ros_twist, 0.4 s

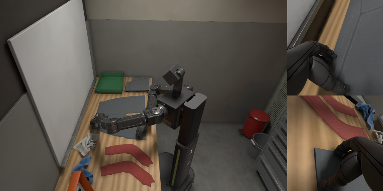R 210 191 15, 0 0 -100, -3 100 0, 64, tips 13 1 105, 18 78 105, 3 78 105, -10 78 102, -23 78 91. L 588 380 14, 1 0 -100, -100 5 -1, 64, tips 13 -1 105, 18 -78 105, 3 -77 105, -10 -78 102, -23 -78 91. Base. Camera -520 1038 1254, 53 -61 -59, -75 -66 2

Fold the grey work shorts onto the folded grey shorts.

right_twist: {linear: {x: 0.000, y: -0.001, z: -0.007}, angular: {x: 0.00, y: 0.00, z: 0.00}}
right_gripper: {position: 0.064}
right_thumb: {thumb_x: 0.000, thumb_y: 0.000, thumb_z: 0.000}
right_index: {index_x: 0.000, index_y: 0.000, index_z: 0.000}
right_middle: {middle_x: 0.000, middle_y: 0.000, middle_z: 0.000}
right_ring: {ring_x: 0.000, ring_y: 0.000, ring_z: 0.000}
right_little: {little_x: 0.000, little_y: 0.000, little_z: 0.000}
left_twist: {linear: {x: 0.000, y: 0.000, z: 0.000}, angular: {x: 0.00, y: 0.00, z: 0.00}}
left_gripper: {position: 0.064}
left_thumb: {thumb_x: 0.000, thumb_y: 0.000, thumb_z: 0.000}
left_index: {index_x: 0.000, index_y: 0.001, index_z: 0.003}
left_middle: {middle_x: 0.000, middle_y: 0.000, middle_z: 0.000}
left_ring: {ring_x: 0.000, ring_y: 0.000, ring_z: 0.000}
left_little: {little_x: 0.000, little_y: 0.000, little_z: 0.000}
cmd_vel: {linear: {x: 0.000, y: 0.000}, angular: {z: 0.000}}
